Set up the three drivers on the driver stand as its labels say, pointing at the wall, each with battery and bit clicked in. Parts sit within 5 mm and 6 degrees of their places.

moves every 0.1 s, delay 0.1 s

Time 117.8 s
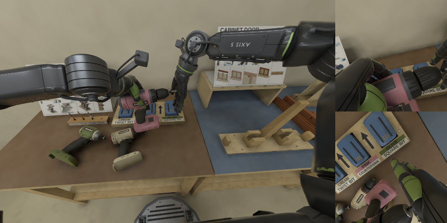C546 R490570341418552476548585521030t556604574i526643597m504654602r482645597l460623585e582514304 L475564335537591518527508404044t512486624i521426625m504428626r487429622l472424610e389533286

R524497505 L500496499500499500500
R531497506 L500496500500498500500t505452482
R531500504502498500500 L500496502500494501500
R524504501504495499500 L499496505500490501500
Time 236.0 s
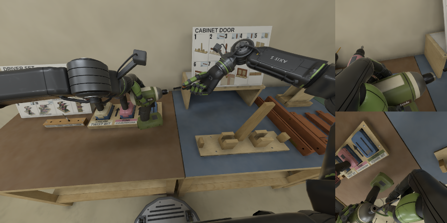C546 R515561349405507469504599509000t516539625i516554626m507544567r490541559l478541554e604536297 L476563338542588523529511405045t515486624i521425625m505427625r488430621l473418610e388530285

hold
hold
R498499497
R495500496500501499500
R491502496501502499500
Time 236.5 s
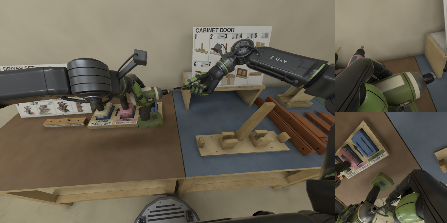C546 R515561349405507469504599509000t516539625i516554626m507544567r490541559l478541554e604536297 L477563338542588523529511405045t515486624i521425625m505427625r488430621l473418610e389530285

R490503495501502499500
R491503495
R494501496500501499500
R496500498
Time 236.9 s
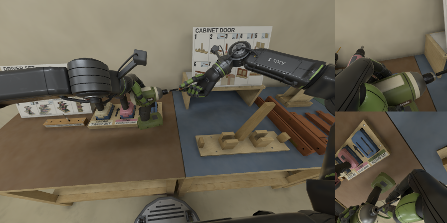C546 R511563347405508472506599510000t516539625i516554626m507544567r490541559l478541554e604535297 L477563338542588523529511405045t515486624i521425625m505427625r488430621l473418610e389530285

hold
R500499498
hold
hold
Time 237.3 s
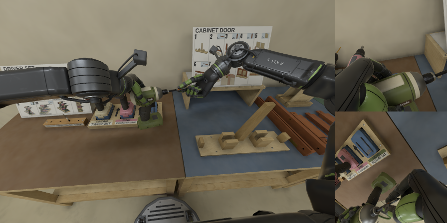C546 R511563347404509472507599510000t516539625i516554626m507544567r490541559l478541554e604535298 L477563338542588523529511405045t515486624i521425625m505427625r488430621l473418610e389530285

R499498499
hold
R497498498
R496499497
R496499498
Rt500507498i501491497
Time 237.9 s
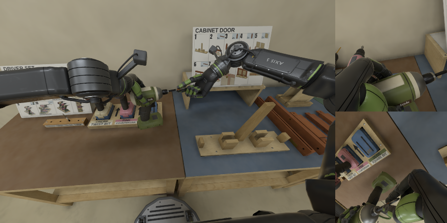C546 R510563347404509472507599510000t516539625i516554626m507544567r490541559l478541554e604535298 L477563338542588523529511405045t515486624i521425625m505427625r488430621l473418610e389530285

hold
hold
R498499497
R496499497
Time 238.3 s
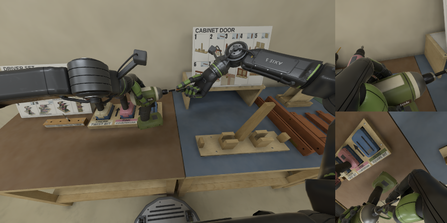C546 R509563347404509472507599510000t515538625i516554626m507544567r490541559l478541554e603535298 L477563338542588523529511405045t515486624i521425625m505427625r488430621l473418610e389530285

R495498497
R494498496
R494499496 Lt504453483m500514496r502506499
R495499497
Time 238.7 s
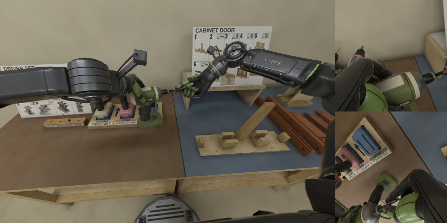C546 R507563346404509472507599510000t515538625i516554626m507544567r490541559l478541554e603535299 L477563338542588523529511405045t515486624i521425625m505427625r488430621l473418610e389530285

R497499498
hold
hold
Rt501506498i501496499
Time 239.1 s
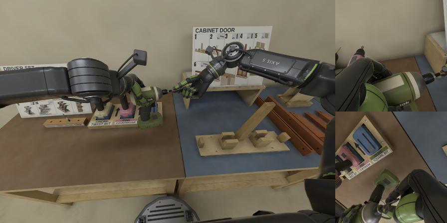C546 R506563346404509472507599510000t515538625i516554626m507544567r490541559l478541554e603535299 L477563338542588523529511405045t515486624i521425625m504427625r489429622l473418610e389530285

Rt512509498i500503501m500499505r500500501
Rt535523489i499540501m499503530r500497515l501499504
Rt545537476i502570486m497540557r498516550l500501528
Rt536545463i509578472m497596540r493566558l490532549
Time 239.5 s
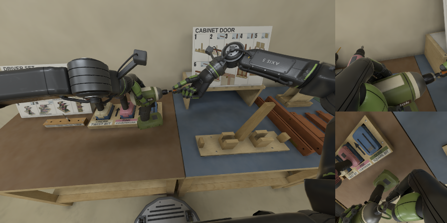C546 R506563346404509472507599510000t529546623i516563628m507542575r490540562l478540554e603535299 L477563338542588523529511405045t515486624i521425625m504427625r489429622l473418610e389530285

Rt508546458i511554468m497601509r493600526l481575533
Rt495532470i509527477m502567483r495584494l481580504
Rt492517484i504508491l489550485
Rt495506494m501510491r500513490l498518487
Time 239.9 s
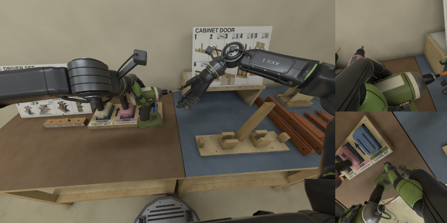C546 R506563346404509472507599510028t561599578i525640601m503643612r483628611l462604600e603535299 L477563338542588523529511405045t515486624i521425625m504427625r489429622l473418610e389530285

R499499498500500499500t497501500i501503496r500506494l500505495
R497501498501500496500m500505495r500505495l500503497
R494504498502500493500i500503496r500504496
R490507499504501489500l500501499
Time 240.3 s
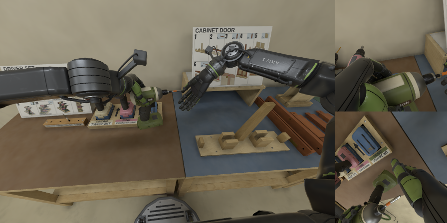C546 R505564346405512472509599510028t555604574i527641600m504653603r483642600l460622586e602534299 L477563338542588523529511405045t515486624i521425625m504427625r489429622l473418610e389530285

R487509499505501485500
R485510498505501484500e478478509
R485510498505501484500 Lt506453483r500507498
R486508498504501486500
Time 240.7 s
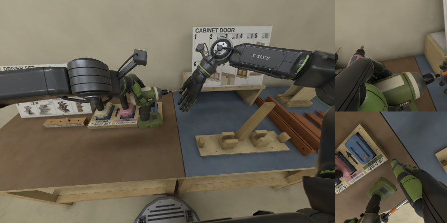C546 R501569346409532475528594516028t555604575i526641601m504653602r483645597l460623585e595527302 L477563338542588523529511405045t515486624i521425625m504427625r489429622l473418610e389530285

R487506497503500489500
R487503497502500494500
R488501496
R492499496
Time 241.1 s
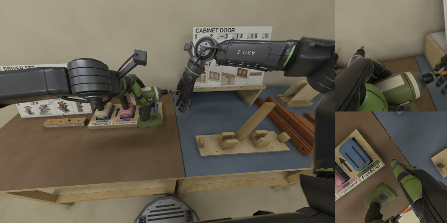C546 R495573345415547477543588520028t555604575i526641601m504653602r483645597l460623585e587521305 L477563338542588523529511405045t516486624i521425625m504427625r488430622l473418610e389530285

R495498496
hold
hold
hold
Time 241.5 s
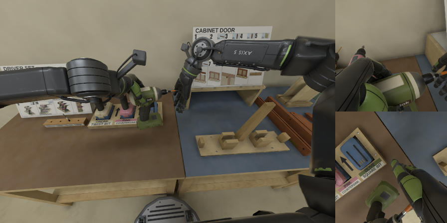C546 R493573345415547477543588520028t555604575i526641601m504653602r483645597l460623585e586521306 L476563338542588523530511405045t515486624i521425625m504427625r488430622l473418610e389530285

R497497497
R497495497
R496493496
R495493494
R493494493
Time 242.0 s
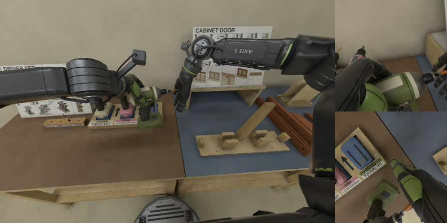C546 R493571345415547477543588520028t555604575i526641601m504653602r483645597l460623585e586521305 L476563338542588523530511405045t514486624i521425625m504427625r488429622l473418610e389530285

R492496493
hold
hold
hold
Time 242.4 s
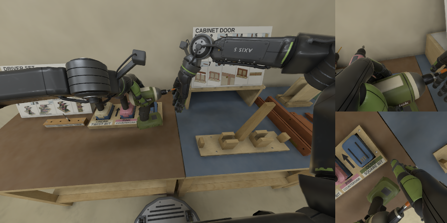C546 R492570344415547477543588520028t555604575i526641601m504653602r483645597l460623585e585520305 L476563338542588523530511405045t514486624i521425625m504427625r488429622l473418610e388530285

hold
R497498496
hold
R496498494
R494498493 Lt508453482i499525493
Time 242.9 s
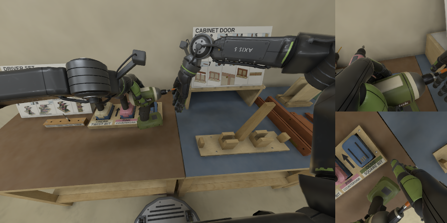C546 R492570343415547477543588520028t555604575i526641601m504653602r483645597l460623585e585520305 L476563338542588523530511405045t513486624i521425625m504427625r488429622l473418610e388530285

R492497493
R491497493
R492498493
Lt507453484r500507498
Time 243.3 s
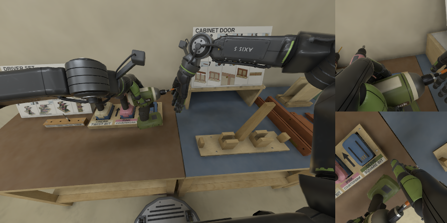C546 R491570342415547477543588520028t555604575i526641601m504653602r483645597l460623585e585519305 L475563338542588523530511405045t512486624i520426625m504427625r488428622l473418610e388530285

hold
hold
R495499495
R495500494
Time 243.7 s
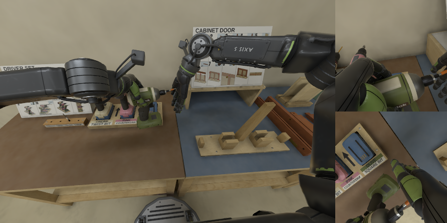C546 R491570342415547478543588520029t555604575i526641600m504653602r483645597l460623585e585519305 L475563338542588523530511405045t510486624i520426625m504426626r487427622l473418610e388530285

R494500493
R493499492
R492498492
R491498492
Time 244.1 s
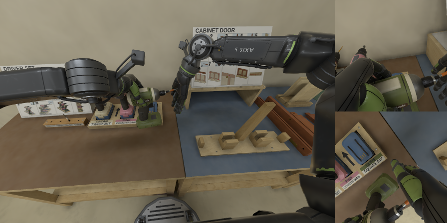C546 R490570341415547478543588520029t555604575i526641600m504653602r483645597l460623585e585519305 L475563338542588523530511405045t508486624i520426625m504426626r487427622l473418610e388530285

R491498493
hold
hold
hold
R493500493
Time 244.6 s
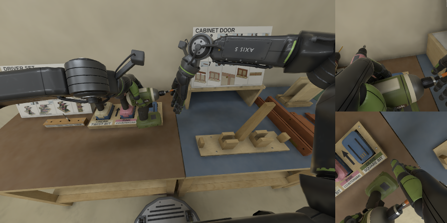C546 R490569340414547478543588520029t555604575i526641600m504653602r483645597l460623585e585519305 L475563338542588523530511405045t507486624i520426625m504426626r486426622l473418610e388530284

R494501491
R494501491
R493500492
R492499492 Lt513453484r501508498
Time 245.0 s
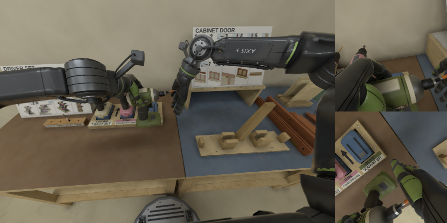C546 R490570339414547478543588520029t555604575i526641600m504653602r483645597l460623585e586519305 L475563338542588523530511405045t505486623i520427625m504426626r486426622l473418610e388530284

hold
hold
hold
R493500493
R494501491
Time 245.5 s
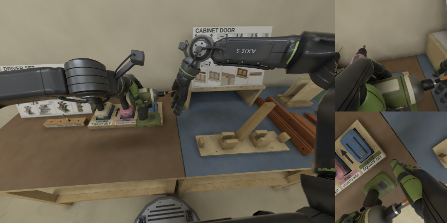C546 R490570339414547478543588520029t555604575i526641600m504653602r483645597l460623585e586519304 L475563338542588523530511405045t504486623i520427625m504426626r486425622l472418610e388530284

R494501490
R493501491
R492500492 Lr502508498l500501500
hold
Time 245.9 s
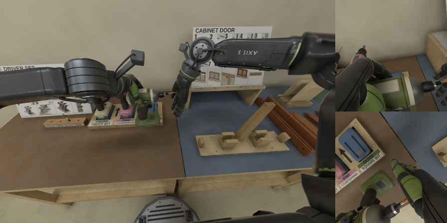C546 R490570337414547478543588520029t555604575i526641600m504653602r483645597l460623585e587519304 L475563338542588523530511405044t502485623i520427625m504426626r486424622l472417610e388530284

hold
hold
R493500493
R494501490e494494500
R494501490
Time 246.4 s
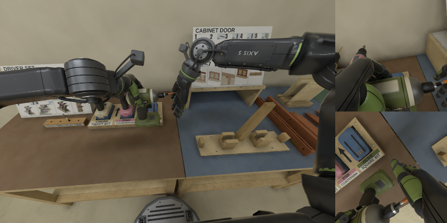C546 R490571336414547478543588520029t555604575i526641600m504653602r483645597l460623585e587519304 L475563338542588523530511405044t501485623i520427625m504426626r487424622l473417609e388530284

R494501491
R493500493 Lt517454485r501507498
hold
hold
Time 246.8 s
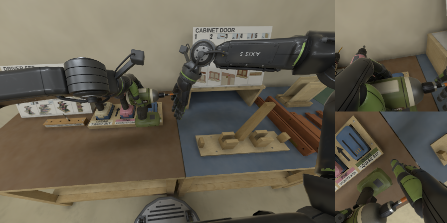C546 R490571334414547478543588520029t555604575i526641600m504653602r483645597l460623585e588517303 L475563338542588523530511405044t501485623i520427625m504426626r487423622l472417609e388530284

R498500498
R504502502
R508503505
R509503505
R506502502
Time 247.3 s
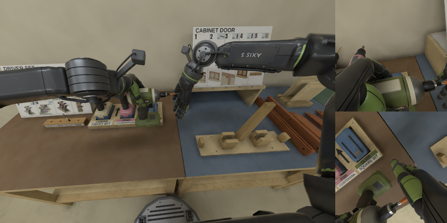C546 R493572336414547478543588520029t555604575i526641600m504653602r483645597l460623585e589519303 L476563338543587523529511405045t505486623i520427625m504426626r487425622l473418610e388530285

Lt510453484i500524492r500505499l500501500
hold
hold
R506498500
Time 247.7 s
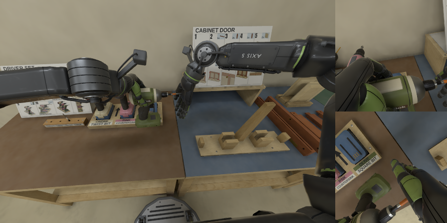C546 R494573337415547477543588520029t555604575i526641600m504653602r483645597l460623585e590519303 L477563338543587523529511405045t506486623i521427625m504426626r487425621l473419610e389530285

R514499501 Lt509453484l500501500
R525499503
R532501503 L500496499500498500500
R531503502502498499500 L500497501500494500500
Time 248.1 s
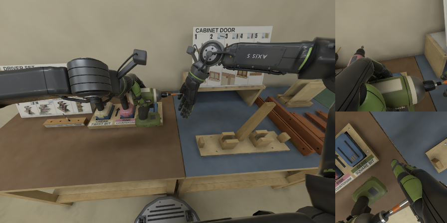C546 R500573338415547477543588520029t555604575i526641600m504653602r483645597l460623585e594521301 L477563338543587523529511405045t505486623i521427625m505426626r487425621l473419610e389530285

R526507499505495498500 L499497504500491500500t509454484l500501500
R516513494508492498500e510503493 L498498506500487500500
R506518489510489497500 L498498508501484500500
R500520487511488496500 L499499508501482500500t508454485i499524493r501505499l501502500
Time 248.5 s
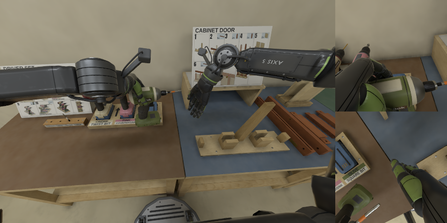C546 R511577338418550474543585529029t555604575i526641600m504653602r483645597l460623585e601524296 L476563340540587528542510410045t504486623i521427625m505426626r487425621l473419609e392529288

R498522486512487495500 L498498508500482499500
R498522486513487495500 L499498508500482499500
R497522485513487495500 L499498508500482500500
R497522485512487496500 L499499508500482500500
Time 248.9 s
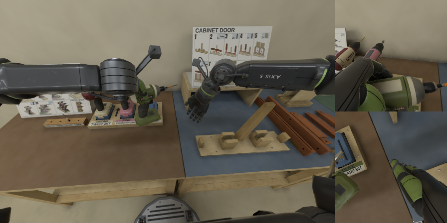C546 R511587332427560469540575552029t555604575i526642600m504653602r483645597l460623585e602525296 L475564345532587538564509424044t503486623i521427625m505426626r488425621l473419609e401527294

R497522485512486496500 L498498509500482499500e522492509
R498522484512487495500 L498498509500483499500e523486506
R497522484513487495500 L499498508500483500500e525483504
R497523484513487496500 L499498508500482500500e526484504
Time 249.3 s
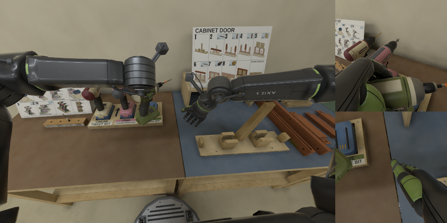C546 R510598326438571467532562572029t555604575i526642600m504653602r483645597l460623585e601527297 L475565350522587545582508444044t503486623i521427625m505426626r488425621l473419609e411524298

R497522485512487496500 L498498508500482500500e526485503
R495520487512486495500i500501499 L499498509501482499500e526486502
R491519489513486495500 L499498509500482499500e527489502
R484516492513487496500i501502497 L498497509500482499500e525496504
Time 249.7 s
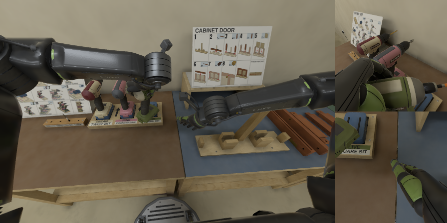C546 R509608321449580469519545587029t555604575i526642599m504653602r483645597l460623585e599529300 L474566355510586549594507467044t503486623i521427625m505426626r488425621l473419609e422517300

R478512496512487496500i501501498 L498498509500483499500e523503506
R474510498512487496500 L498499509500483500500e523506507
R473509500513487496500i500500499 L498499509500482500500e524508507
R472509500513487496500i500501499 L499499509501482499500e524509506
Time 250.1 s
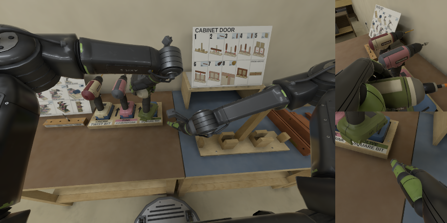C546 R501614319460588475502528596029t555604575i527641600m504653602r483645597l460623585e589532307 L473567360498587550600506493044t502486623i521427625m505426626r488425621l473419609e433518302

R472509500513487495500i500501499 L500501510501484499500
R472509499513486496500 L498503514500487499500
R473508500512486496500i500502498 L497507519500491499500t509454485l502502500e518524509
R474509500512487496500i500502497 L496510521501495500500e514527509
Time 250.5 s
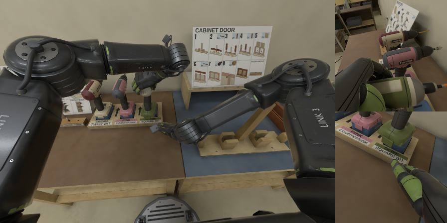C546 R490619320470594486483509598029t555604575i527641600m504653602r483645597l460623585e575535314 L473569365488587548598504518044t502486623i521427625m505426626r488425621l473419609e443522304

R476508500511489496500i500501498 L496512519501498500500e511525507
R482506498509491497500 L497508513e507514503
R489503498506494499500i500501499 L499503505
R495501498i500501499 L500498500
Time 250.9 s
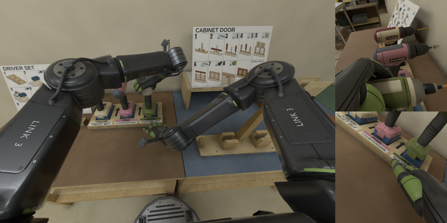C546 R481623320477597496466496594028t555604575i526640601m504653602r483645597l460623585e563538317 L471576374485587547597504523044t502485623i521428625m505426626r488425621l474419609e447532307

hold
Ri500502498
Ri500502497
Ri500501498
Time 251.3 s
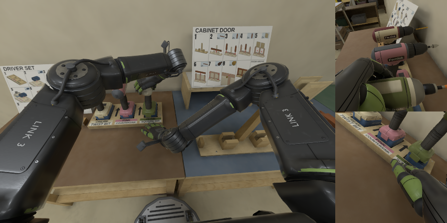C546 R479623321477597497464494593029t555604575i527642599m504653602r483645597l460623585e562539318 L471576375485587548597504522044t501485623i521428625m505426626r488425621l474419609e447533307

hold
R500499499i500500499
Ri500500499
Ri500504495
R500499499
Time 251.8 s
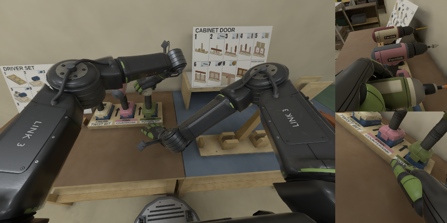C546 R479623321477597497464494593027t555604575i526638603m504653602r483645597l460623585e562539318 L471576375485587548597504522044t501485623i521428625m505426626r488425621l474419609e447533307

Lt511454485r500505500l500503500
hold
Ri501503496 L500497498500499499500
hold
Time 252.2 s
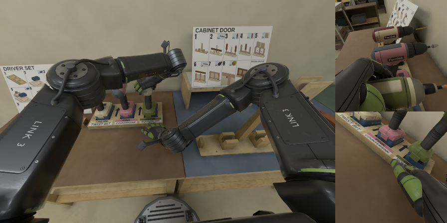C546 R479624321477597497464494593028t555604575i526641601m504653602r483645597l460623585e562539318 L471576375485587548597504523044t502485623i521428625m505426626r488425622l473419609e447533307

L499499499500499499500
L499499499500498498500r500506499l500504501
L499500499500498498500
L499499499501498498500
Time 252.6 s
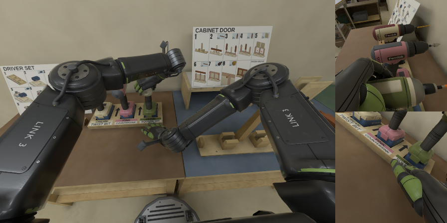C546 R479624321477597497464494593028t555604575i527641601m504653602r483645597l460623585e562539318 L471578375486587547597502525044t502485623i521428625m505426626r488425622l473419609e448534307

L498499499501498498500l501502500
L498499499501498498500
L499500499500498498500
L499500499500498499500
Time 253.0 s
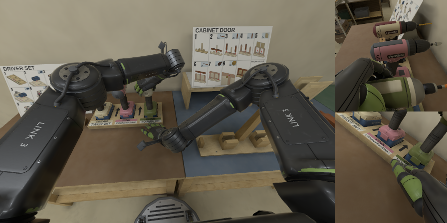C546 R479624321477597497464494593028t555604575i527641601m504653602r483645597l460623585e562539318 L471579376487587548596499528044t502485623i521427625m505426626r488425622l473419609e447534307

L500500498
L499500498
L499500498
L499500498
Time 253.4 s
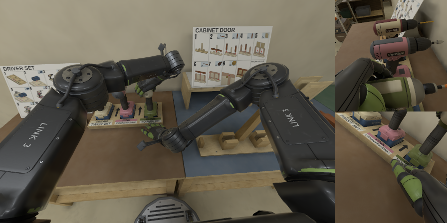C546 R479624321477597497464494593028t555604575i527641601m504653602r483645597l460623585e562539318 L470581376487587548596499529044t502485623i521427625m505426626r488425622l473419609e448536308

L500500497
L500500497
L500496498
hold
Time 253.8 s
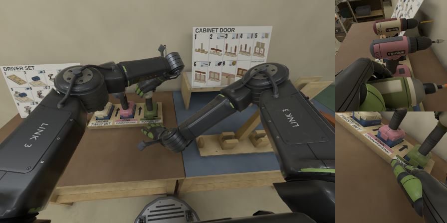C546 R479623321477597497464494593028t555604575i527641601m504653602r483645597l460623585e562539318 L470582376486587548596499529044t502485623i521428625m505426626r488425622l473419609e448536308

hold
hold
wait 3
R500499503 L499496499500500499500
R499498508 L499496500
